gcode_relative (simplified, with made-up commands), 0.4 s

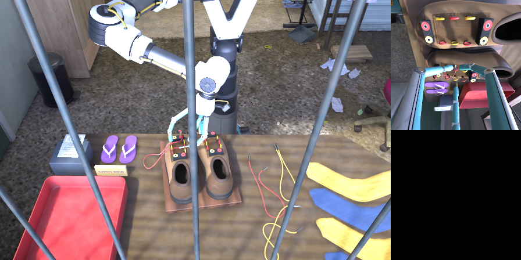R 487 -234 929, 9 -34 -94, 84 -48 25, 48, tips 0 -15 199, 14 8 200, -52 30 199. Base. Camera 1298 -305 1835, -69 8 -72, 14 99 -2

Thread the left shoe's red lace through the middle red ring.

G91 G1 X0.8 Y-5.5 Z-13.5 A1.9 B0.2 C-2.7 S47.9
